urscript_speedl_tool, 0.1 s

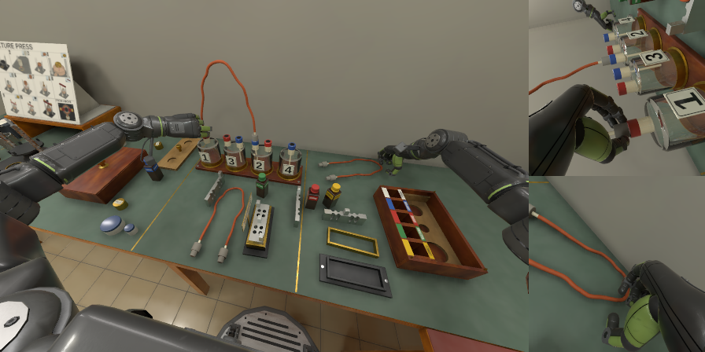R 465 468 505, 0 100 0, -7 0 100, 17, tips 17 24 106, 17 70 108, 7 44 74, -10 40 66, -21 39 59. L -226 345 579, 24 47 85, -97 11 21, 16, tips 15 -31 124, 24 -60 125, 6 -63 125, -10 -43 56, -22 -41 51. Base. Head 13 45. Camera 509, 0 71 71, 100 0 0

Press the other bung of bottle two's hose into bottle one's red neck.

speedl(in_tool([0.000, 0.000, 0.000, 0.00, 0.00, 0.00]), a=5) # right
rq_move(208) # right
set_thumb([0.000, 0.000, 0.000]) # right
set_index([0.000, 0.000, 0.000]) # right
set_middle([0.000, 0.000, 0.000]) # right
set_ring([0.000, 0.000, 0.000]) # right
set_little([0.000, 0.000, 0.000]) # right
speedl(in_tool([0.000, 0.000, 0.000, 0.00, 0.00, 0.00]), a=5) # left
rq_move(252) # left
set_thumb([-0.007, -0.013, 0.003]) # left
set_index([-0.005, -0.014, 0.009]) # left
set_middle([0.007, -0.012, 0.006]) # left
set_ring([0.000, 0.000, 0.000]) # left
set_little([0.000, 0.000, 0.000]) # left
set_base([0.000, 0.000, 0.00])
set_head([0.00, 0.00])
